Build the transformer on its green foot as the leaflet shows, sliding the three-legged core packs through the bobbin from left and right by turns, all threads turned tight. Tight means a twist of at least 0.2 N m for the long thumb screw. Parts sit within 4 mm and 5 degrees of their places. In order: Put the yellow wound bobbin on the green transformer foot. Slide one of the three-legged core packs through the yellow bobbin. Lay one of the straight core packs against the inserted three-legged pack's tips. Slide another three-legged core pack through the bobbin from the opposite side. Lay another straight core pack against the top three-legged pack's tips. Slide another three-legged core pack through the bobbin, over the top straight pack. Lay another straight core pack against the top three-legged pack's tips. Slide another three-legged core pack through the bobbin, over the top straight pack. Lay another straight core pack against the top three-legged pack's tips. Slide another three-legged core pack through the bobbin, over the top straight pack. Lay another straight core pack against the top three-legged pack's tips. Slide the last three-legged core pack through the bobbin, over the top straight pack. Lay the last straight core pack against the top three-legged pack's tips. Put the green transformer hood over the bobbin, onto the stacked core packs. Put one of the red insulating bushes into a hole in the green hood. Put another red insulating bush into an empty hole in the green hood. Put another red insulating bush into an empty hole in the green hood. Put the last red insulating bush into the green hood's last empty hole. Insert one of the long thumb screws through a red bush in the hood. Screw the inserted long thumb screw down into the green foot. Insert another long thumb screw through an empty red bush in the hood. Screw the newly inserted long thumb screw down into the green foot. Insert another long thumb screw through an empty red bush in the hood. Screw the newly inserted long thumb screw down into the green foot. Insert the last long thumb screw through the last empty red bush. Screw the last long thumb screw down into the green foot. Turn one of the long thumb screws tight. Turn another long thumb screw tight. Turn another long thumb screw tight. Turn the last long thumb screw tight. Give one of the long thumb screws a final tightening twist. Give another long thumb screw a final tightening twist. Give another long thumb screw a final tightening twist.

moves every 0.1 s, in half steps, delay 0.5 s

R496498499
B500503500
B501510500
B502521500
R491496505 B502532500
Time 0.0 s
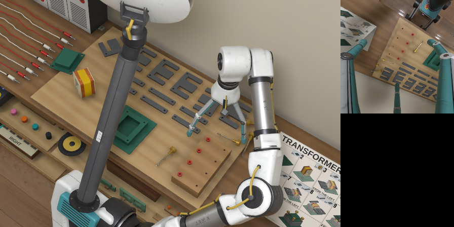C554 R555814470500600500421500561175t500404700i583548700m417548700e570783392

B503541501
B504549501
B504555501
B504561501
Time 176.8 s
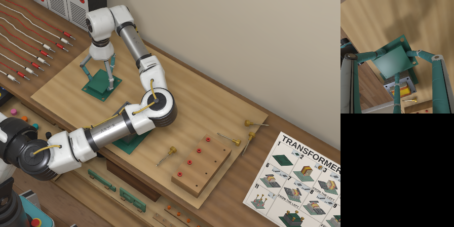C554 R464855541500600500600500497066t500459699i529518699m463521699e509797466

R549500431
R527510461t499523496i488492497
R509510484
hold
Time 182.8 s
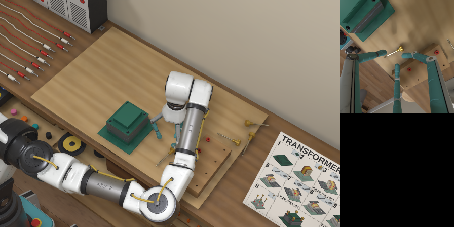C554 R526859481499600500596501474036t500465699i517510699m483510699e507818399

Rt500501501i506503502m494504502
Rt500499502
hold
Rt500501500
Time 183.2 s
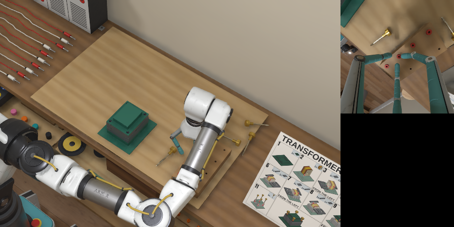C554 R538864471499600501595501470025t500476699i514508698m486508699e504820393

hold
hold
hold
R496496501
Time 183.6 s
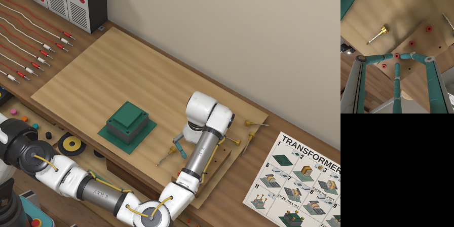C554 R539866471500600500595500470026t500480700i516509699m483510700e504821393

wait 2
R496502499500502500500
R496510499
R496518499
R496524499
R496524499
R496518499
R497510499
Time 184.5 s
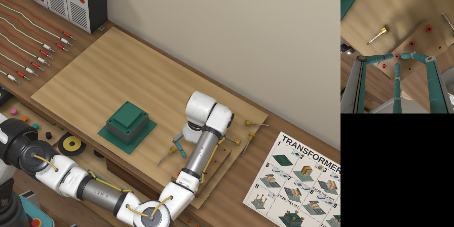C554 R539866471500600500595500469026t500481699i517509699m483510700e504821393

hold
hold
Rt500503500i498499500m502499500
Rt500505500i496498500m504498500
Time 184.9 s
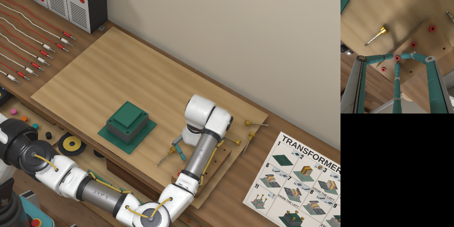C554 R538871471500600500595500469026t500481699i517509699m483510700e504822392

hold
Rt500505500i496498500m504498500
Rt500505500i496498500m504498500
Rt500505500i496498500m504497500
Rt500501500i496498500m504497500
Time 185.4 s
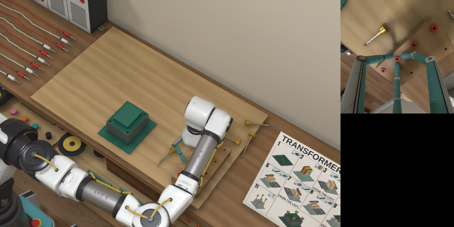C554 R539871471500600500595500469023t500482699i516509699m484509699e504822392

Rt500503499i497498499m504498499
Rt500507497i492495496m509495496
Ri492495496
hold
